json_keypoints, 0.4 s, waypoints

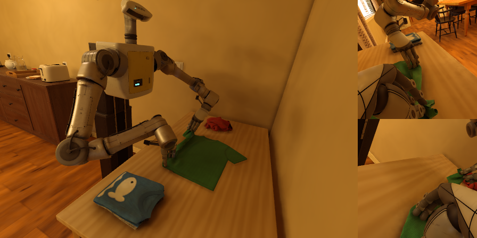R 389 -147 780, -1 4 -100, -28 96 4, 56, tips 13 15 134, 25 87 136, 6 87 135, -12 88 132. L 408 126 858, -34 0 -94, -5 100 2, 0, tips 19 -50 131, 27 -62 136, 5 -58 134, -12 -54 131. Base. Camera 716 -770 1313, -37 84 -39, 90 43 8
{"right": {"points": [390.9, -151.8, 899.9, 400.2, -183.1, 778.3, 378.8, -110.2, 781.7], "thumb": [12.7, 14.7, 134.3], "index": [24.8, 86.6, 135.7], "middle": [6.5, 87.5, 135.1], "ring": [-11.5, 87.6, 131.6]}, "left": {"points": [448.8, 125.9, 970.6, 407.5, 135.8, 857.9, 408.6, 115.8, 857.6], "thumb": [18.7, -50.1, 131.5], "index": [26.8, -62.0, 135.9], "middle": [5.1, -57.9, 134.2], "ring": [-11.8, -54.2, 131.4]}, "base": [0.0, 0.0, 0.000]}

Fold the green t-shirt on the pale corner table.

{"right": {"points": [389.2, -145.9, 896.0, 395.9, -165.6, 775.4, 381.4, -120.0, 776.7], "thumb": [14.7, 39.9, 129.3], "index": [23.8, 72.0, 133.1], "middle": [6.5, 79.9, 133.6], "ring": [-11.5, 81.0, 131.6]}, "left": {"points": [449.1, 125.6, 970.3, 407.7, 135.4, 857.6, 408.8, 115.5, 857.3], "thumb": [22.4, -83.3, 110.9], "index": [20.9, -36.0, 123.4], "middle": [5.5, -48.8, 128.7], "ring": [-11.8, -55.1, 131.4]}, "base": [-0.4, 0.0, 0.000]}
